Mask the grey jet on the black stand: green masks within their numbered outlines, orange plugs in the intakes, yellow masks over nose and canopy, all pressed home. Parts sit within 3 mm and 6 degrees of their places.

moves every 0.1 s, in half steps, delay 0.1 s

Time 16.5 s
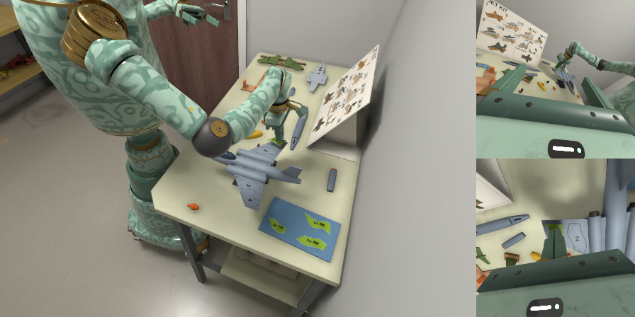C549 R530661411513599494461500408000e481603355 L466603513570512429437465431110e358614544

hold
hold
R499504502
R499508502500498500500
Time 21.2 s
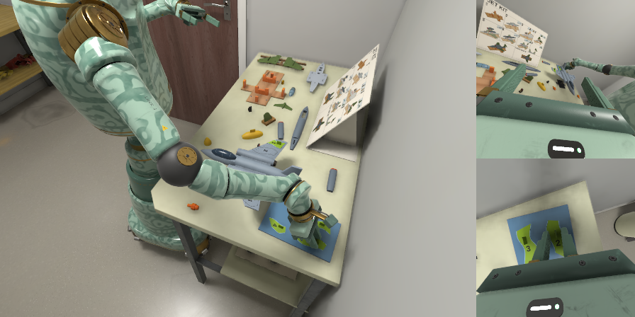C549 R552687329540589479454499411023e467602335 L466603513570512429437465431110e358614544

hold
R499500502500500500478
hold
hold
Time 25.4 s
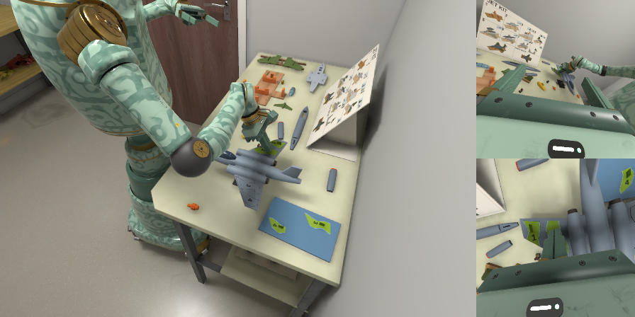C549 R521664402542589482462499408000e470609345 L466603513570512429437465431110e358614544

R499508502
R499500502502500501518
R499498502
hold
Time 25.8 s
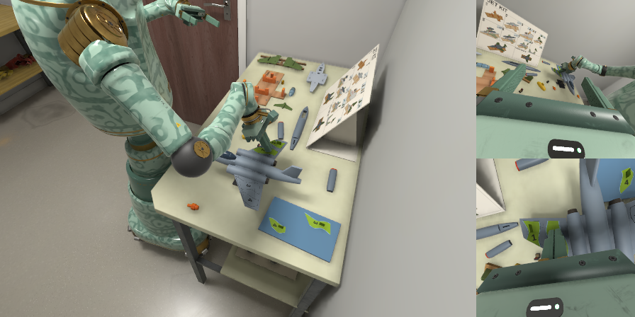C549 R521664402542589482462499408000e470609345 L466603513570512429437465431110e358614544

hold
hold
hold
R500496500
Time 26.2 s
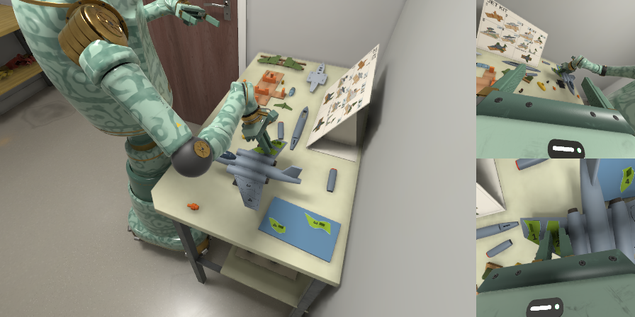C549 R521664403542589482462500408019e470608345 L466603513570512429437465431110e358614544

R498478499
R500456497500500500522
R511436478
R526424454
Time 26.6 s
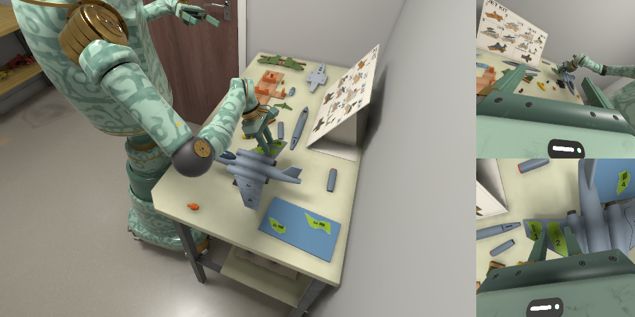C549 R521657402542589483462500408041e472605343 L466603513570512429437465431110e358614544

R543428424
R556440403
R561448394500502500500
R564450394
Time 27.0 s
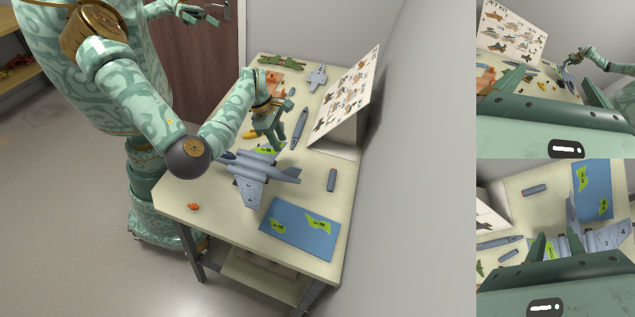C549 R533642381541589482461500408041e470593331 L466603513570512429437465431110e358614544

R565454392500502500500
R563460391500504500500
R563484391
R560518399498502499500
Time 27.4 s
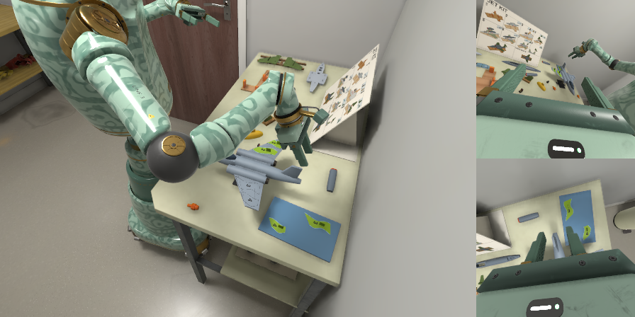C549 R546634361541590482459500409041e467585324 L466603513570512429437465431110e358614544

R544566427498502499500
R525608458500504497500
R513630482
R505632494
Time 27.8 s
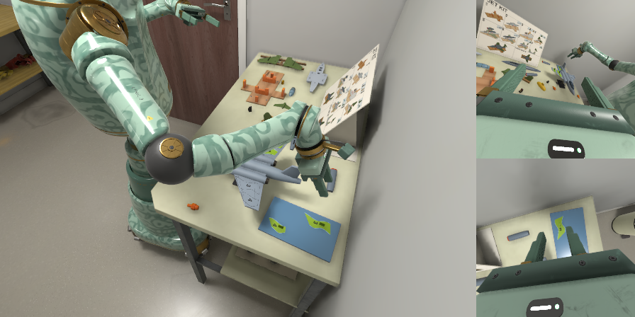C549 R554651347541589481457500410041e467592328 L466603513570512430437465431110e358614544

R507624498
R510612498500502500500
R510584498
R510552498
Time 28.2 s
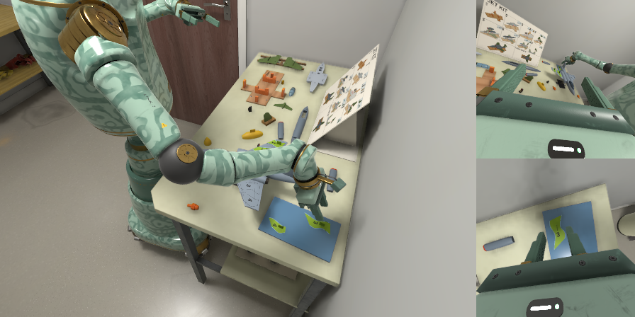C549 R557676345540590481456500410041e470601337 L466603513570512430437465431110e358614544

R504524501
R500508503
hold
hold
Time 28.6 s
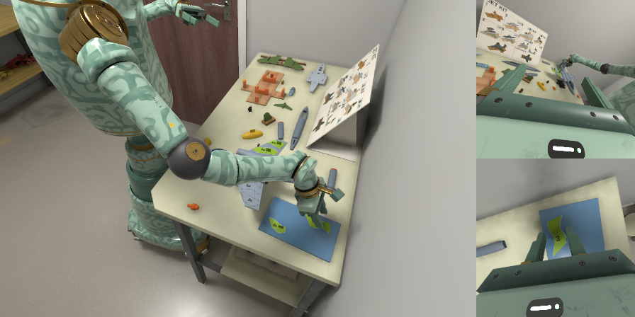C549 R558681345541589481456500410041e471603339 L466603513570512429437465431110e358614544

R503514500498502499482
R504526498498504499500
R507528498
R508522496500502500500
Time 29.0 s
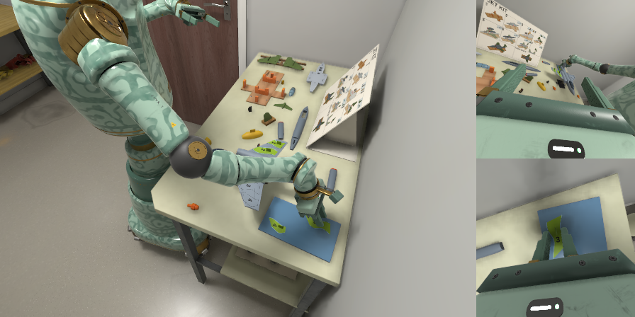C549 R559685345541589479455500411023e472605343 L466603513570512430437465431110e358614544

R505514497
hold
hold
R500498500500500500478
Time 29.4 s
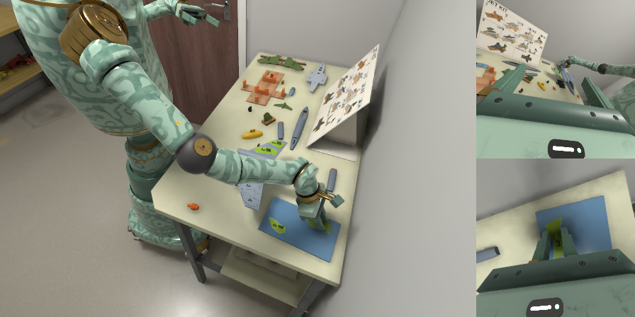C549 R560687344540589479454500411023e473605345 L466603513570512429437465431110e358614544

hold
hold
hold
hold
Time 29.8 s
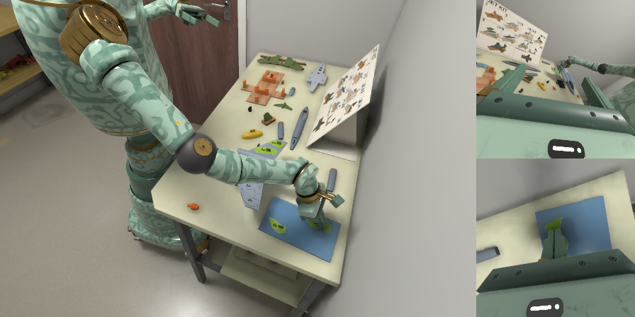C549 R560687344540589479454500411000e473605345 L466603513570512429437465431110e358614544

hold
R496478502
R492454504
R481426507
R463406516500498500500
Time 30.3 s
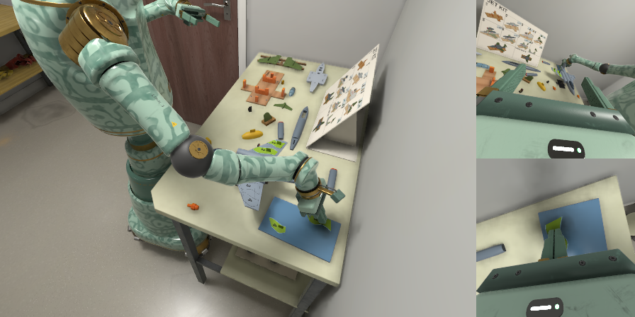C549 R557675346541589479455500411000e470602338 L466603513570512429437465431110e358614544

R437408525500496500500
R411424534500494500500
R393446543502494501500
R383464548500494503500
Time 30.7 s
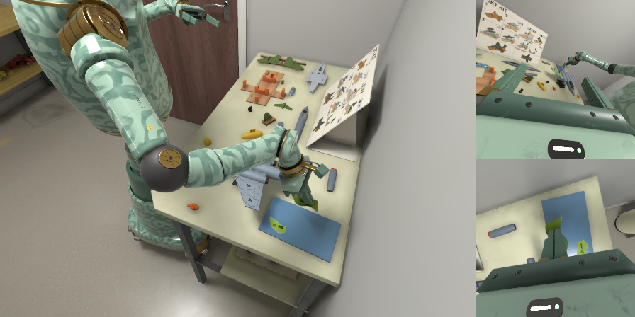C549 R540661352542589481458500409000e460592323 L466603513570512429437465431110e358614544

R379480550500494503500
R379490547
R387496543502496501500
R402502538
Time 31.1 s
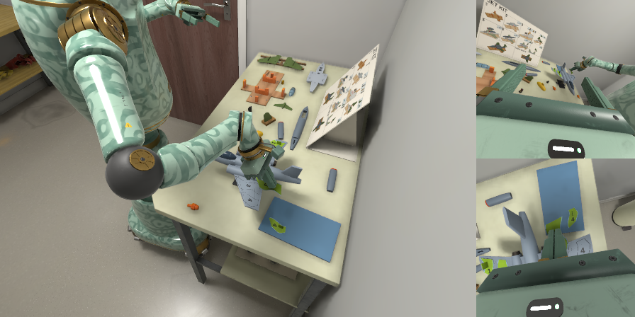C549 R515657362543589482461500408000e452585315 L466603513570512429437465431110e358614544

R437518525
R468528513
R488522505
hold
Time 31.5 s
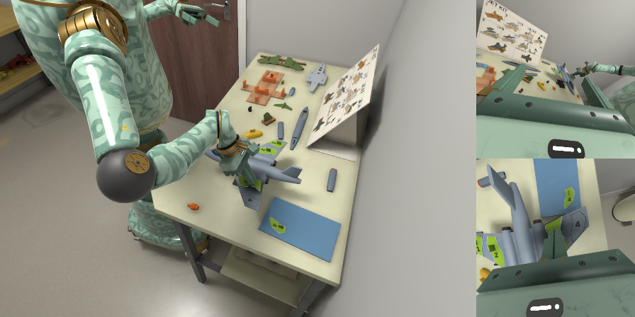C549 R506661366542589483461500408000e450587315 L466603513570512429437465431110e358614544

hold
hold
R498504499499500502500
R498510499499500504500
R498514499
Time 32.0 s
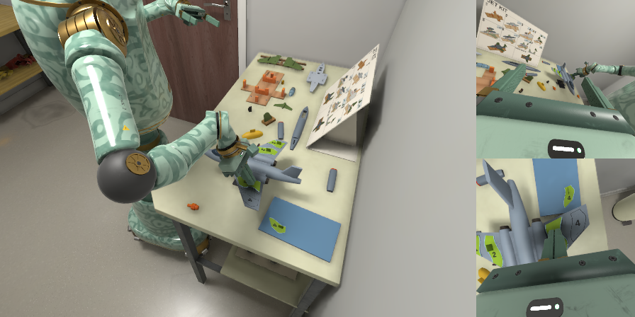C549 R505663365541589482461499408000e450587316 L466603513570512429437465431110e358614544

R500512500500500500500
R500510500
R500510500
R498510499
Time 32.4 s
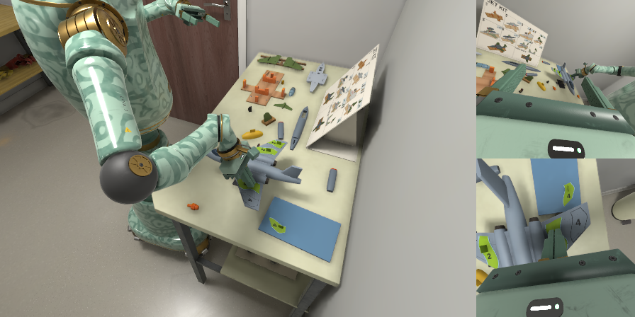C549 R505664366541589482462499408000e450589316 L466603513570512429437465431110e358614544

R498514499
hold
hold
R498506499
R498500499500500503518
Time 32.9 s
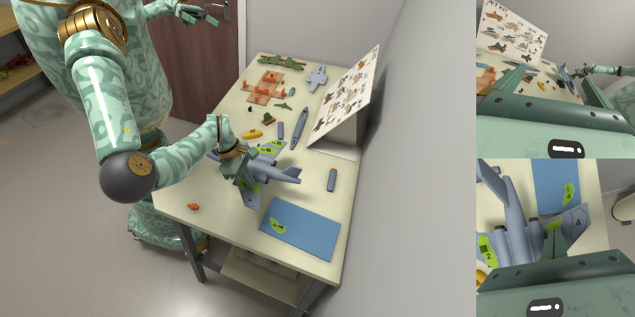C549 R505664366542589482462499408000e450589316 L466603514570512429437465431110e358614544

R500498500
hold
hold
R500496500
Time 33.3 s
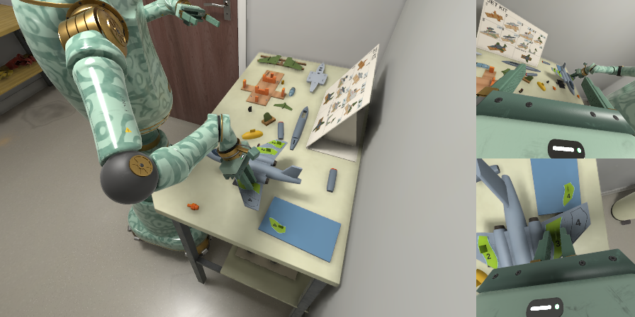C549 R505664366541590482462499408019e450588316 L466603513570512429437465431110e358614544

R500484497
R505472491500502500522
R523482473503502505500
R543500452505502512500
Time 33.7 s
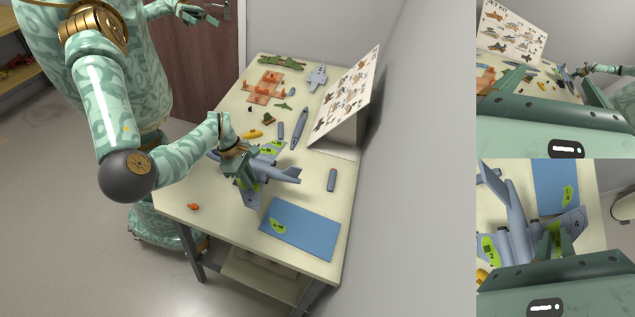C549 R506661364540590482461499408036e450585315 L466603513570512429437465431110e358614544

R552514445507502516500
R552524442510504519500
R552532442512504523500
R551538443512504523500
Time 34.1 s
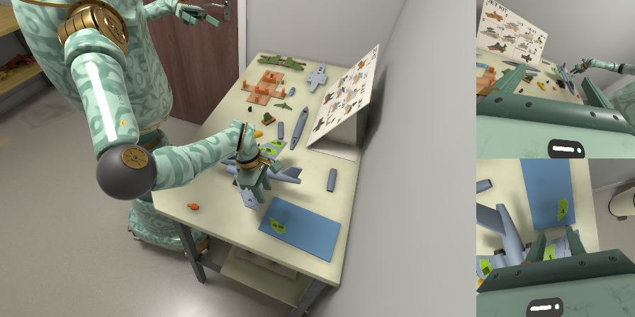C549 R519666350524596488459499409041e453584316 L466603513570512430437465431110e358614544

R542552454510504522500
R531564466507504516500
R518556481504502508500
R506538492
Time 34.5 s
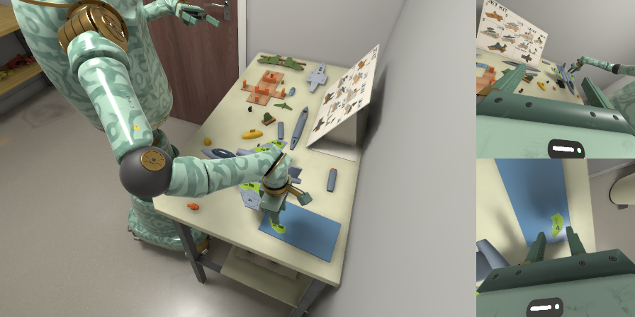C549 R526677343512599494456500410041e458593322 L466603513570512430437465431110e358614544

R500520497
hold
hold
hold
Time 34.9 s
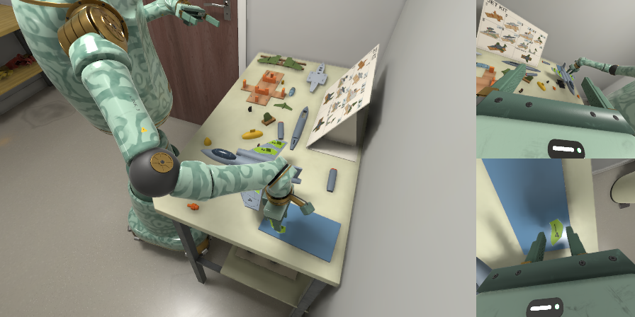C549 R526681343512599494456500410041e458594323 L466603513570512429437465431110e358614544

R500514500500502500482
R502528501500504500500
R502532501
R501526498
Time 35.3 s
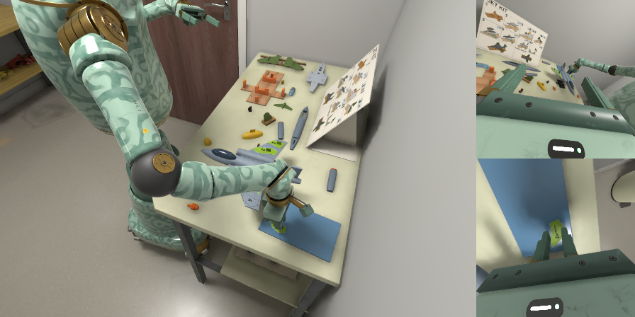C549 R527685343512599494455500411023e459597325 L466603513570512429437465431110e358614544

R501514498
hold
hold
R499498502501500498478
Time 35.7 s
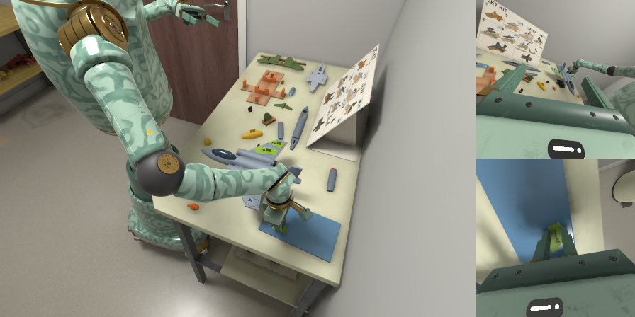C549 R527687343512599494455500411023e459598326 L466603513570512429437465431110e358614544

hold
R500500500
hold
hold
hold
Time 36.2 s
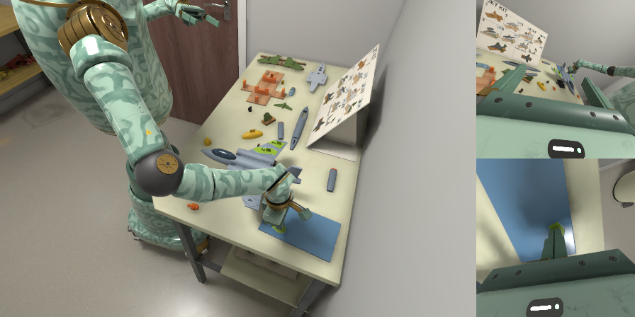C549 R527687343512599494455500411000e459598326 L466603513570512429437465431110e358614544

R500482500
R500462500
R498434499
R497412500
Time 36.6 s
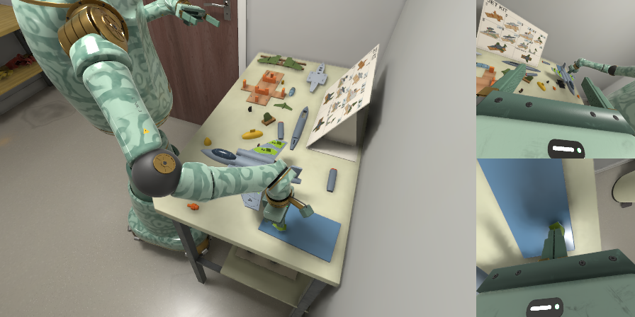C549 R527679343513599494455500411000e458593323 L466603513570512429437465431110e358614544

R490398505
R474396512499498502500
R445420527499494502500
R420452539502492501500
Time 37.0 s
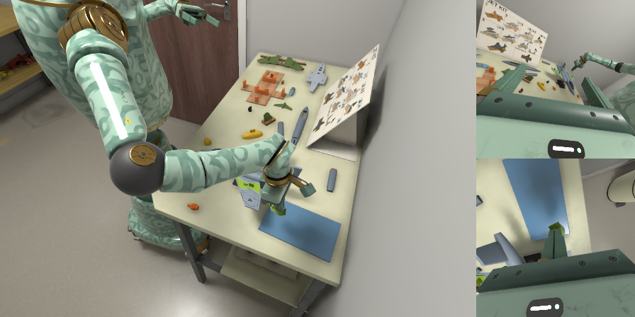C549 R521659346513599493457500410000e454580315 L466603513570512429437465431110e358614544

R414488540502492501500
R426514534500494503500
R452528522500496503500
R478530510
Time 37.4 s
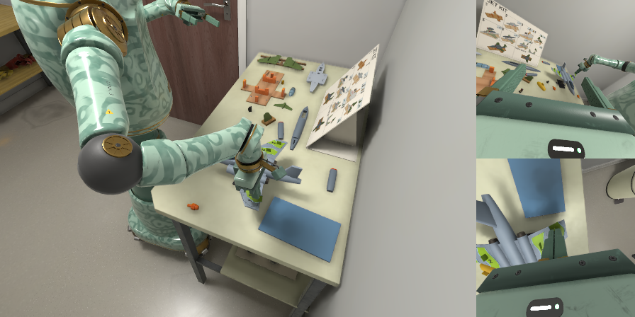C549 R506660352513599494461500408000e449575312 L466603513570512429437465431110e358614544

R495520503
hold
hold
hold
R498504499
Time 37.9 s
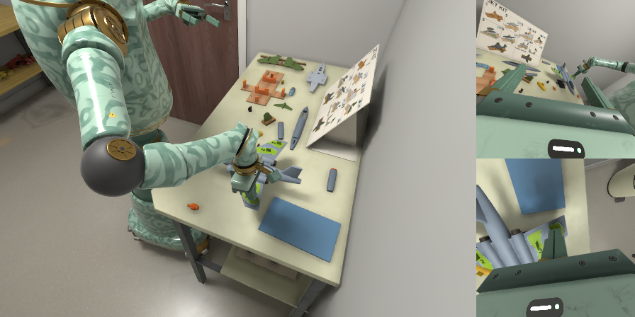C549 R505662353513599494461500408000e450576312 L466603513570512429437465431110e358614544

R497510500
R499512502
R500512500
R500510500
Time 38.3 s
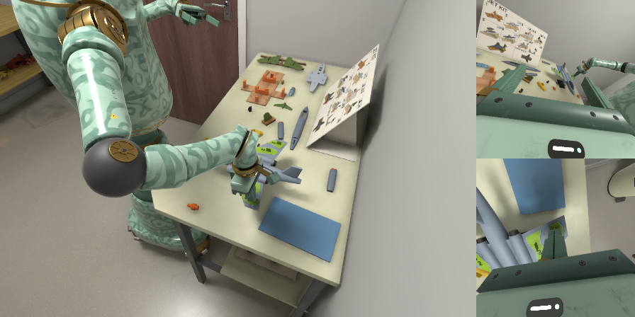C549 R505665353513599494461500408000e450578312 L466603513570512429437465431110e358614544

R500510500
R500512500
R500516500
hold
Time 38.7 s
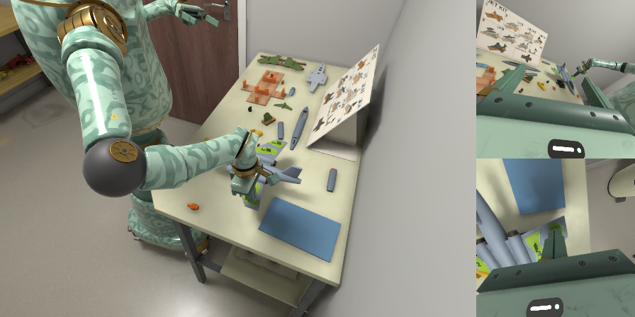C549 R505665353513599494461500408000e450578312 L466603514570512429437465431110e358614544

R500516500502500501500
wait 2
R500508500
R499502502502500501518
R499500502
hold
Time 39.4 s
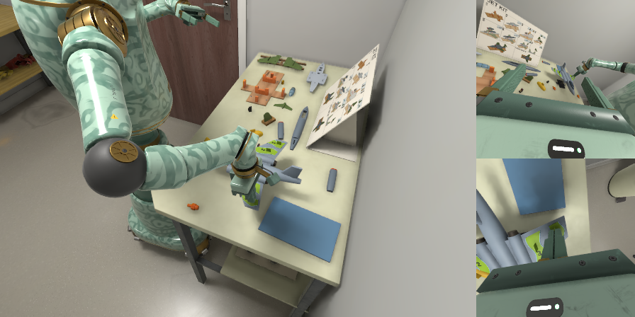C549 R505665353513599495461500408019e450578312 L466603513570512430437465431110e358614544

hold
R500496500
R500482500498500499500
R500466500497498495500
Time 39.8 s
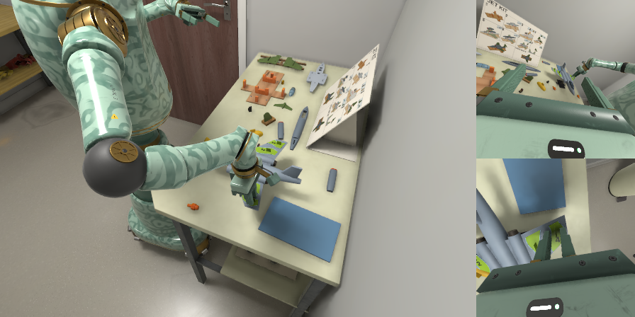C549 R505665353513599495461500408019e450577312 L466603513570512429437465431110e358614544

R503462497489496475500
R510464495482494459500
R510468498484494460500
R508472499489494470500
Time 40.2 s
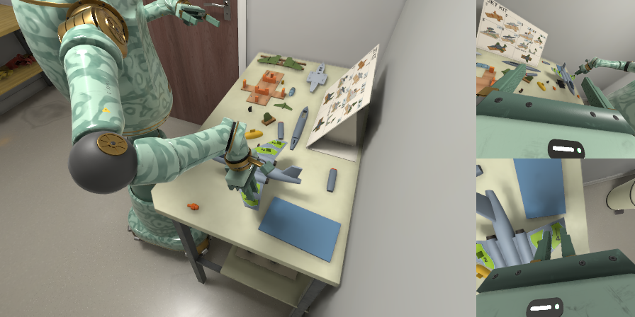C549 R506657352533593487464500407019e447571310 L466603513570512429437465431110e358614544

R506484500496496483500
hold
hold
hold
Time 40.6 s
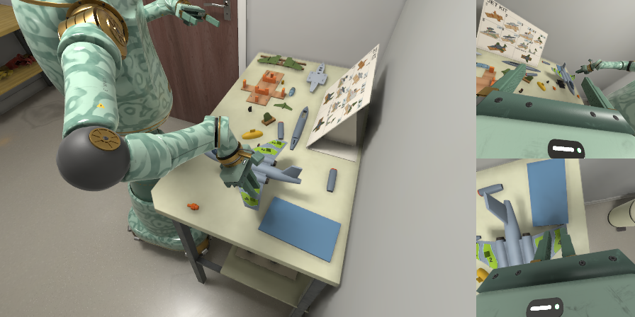C549 R507654352543589485466500406019e446569309 L466603513570512429437465431110e358614544

B496503500
B488509500
B480516500
B474521501
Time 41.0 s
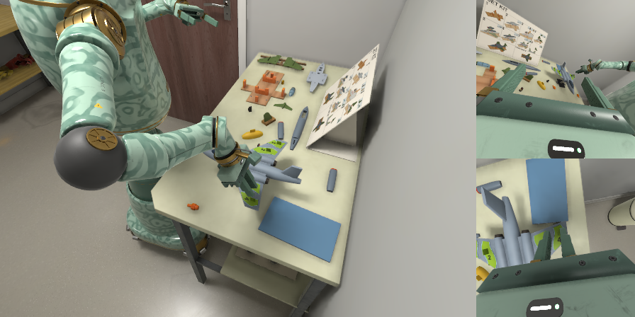C549 R501654355543589485466501406019e441569312 L459603517570512429437465431110e353614547

B470525501
B467527501
B466527501
B467525501
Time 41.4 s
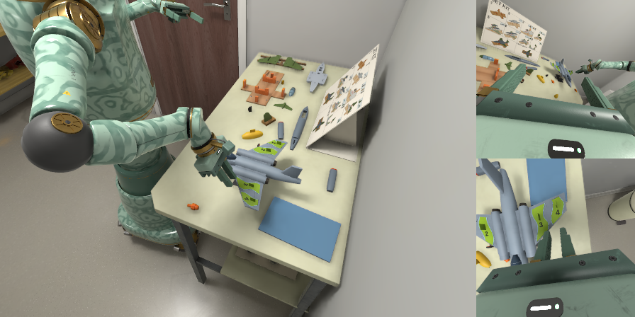C549 R484654364543589485466500406019e425569320 L442603525570512430437465431110e336614555

B471523500
B477519500
B483513500
B491507501
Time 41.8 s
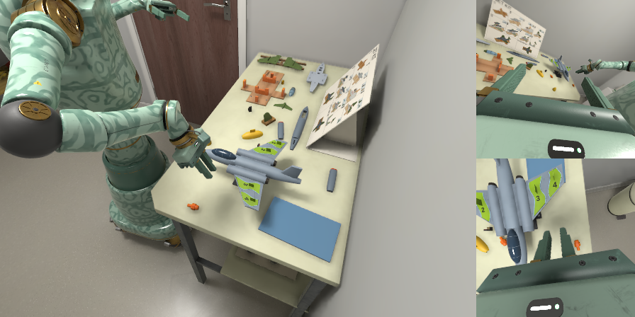C549 R474654369543589485466500406019e413569326 L432603530570512430437465431110e324614560

hold
hold
hold
hold
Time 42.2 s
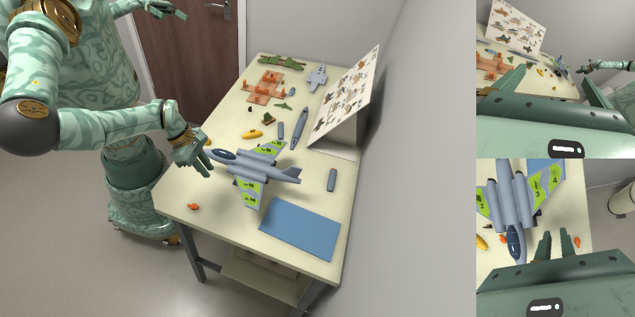C549 R474654369543589485466500406019e412569326 L432603530570512430437465431110e323614561

hold
hold
hold
R487510497
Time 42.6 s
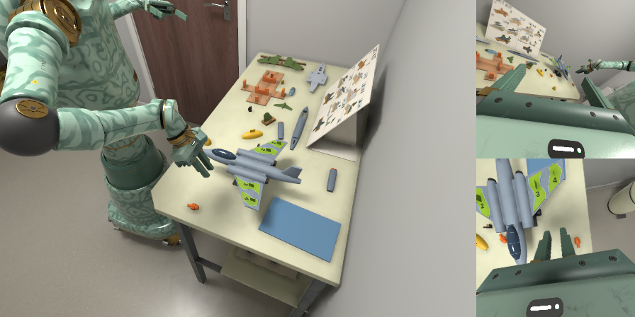C549 R473654369543589485466501406019e412569326 L432603530570512430437465431110e323614561

R470520493502498501517
R449536489500498503500
R434550486500498506500
R422562484502496507500
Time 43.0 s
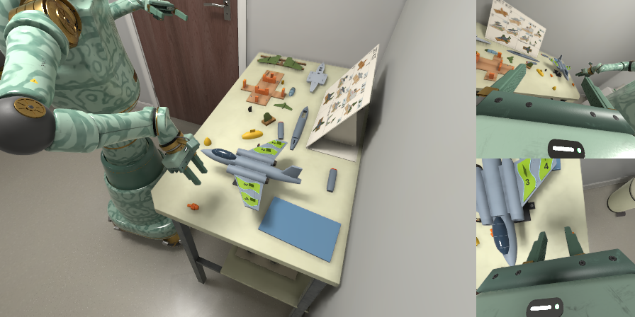C549 R463662367541590486468500405036e411567326 L431603530570512430437465431110e323614561

R422570481502494507500
R442572482502496507500
R468568486502498504500
R489554491500498503500
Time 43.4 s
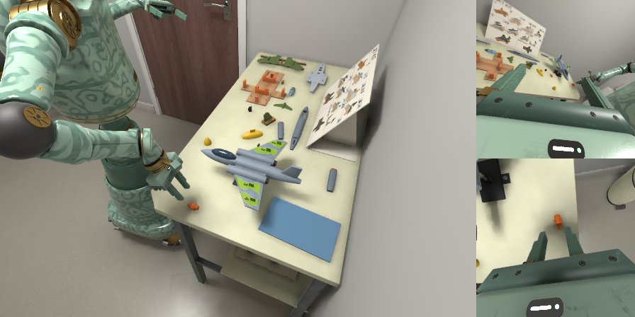C549 R451677363538592489470500404036e409572326 L431603530570512430437465431110e323614561

R501536496
R504518498
hold
hold
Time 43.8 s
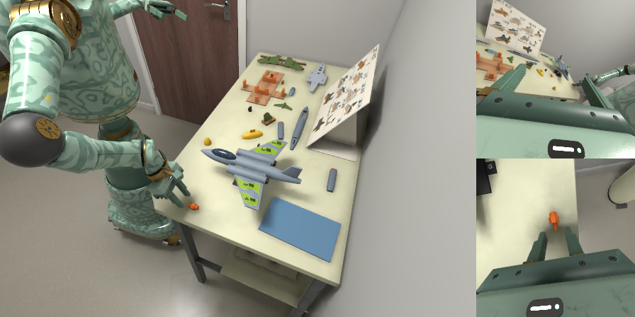C549 R451682363537592489471500404036e409576327 L431603530570512430437465431110e323614561

R500498500
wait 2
R504516498500500500489
R510534495500498500500
R512538495
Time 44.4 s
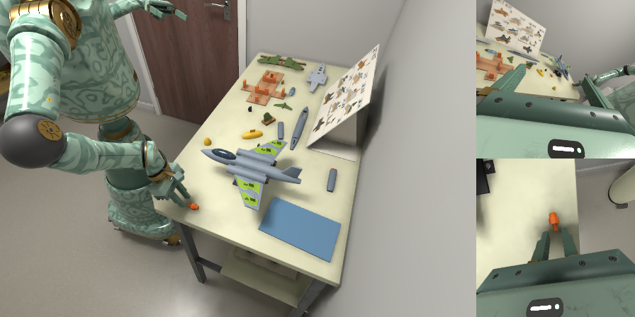C549 R452686362537592489471500404025e409579327 L431603531570512430437465431110e323614561

R511530496
R505516497
hold
R500504500
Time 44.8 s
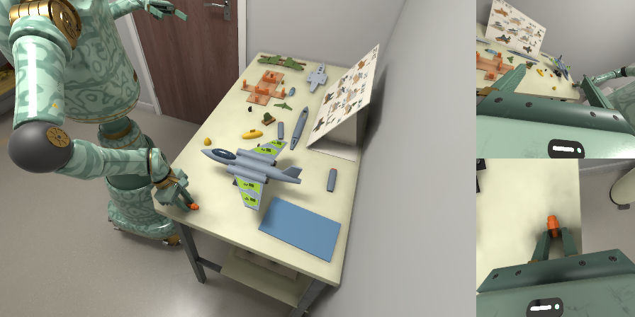C549 R454689362537592489472500404025e409582328 L431603531570512430437465431110e323614561

R500504500500500500476
hold
hold
hold
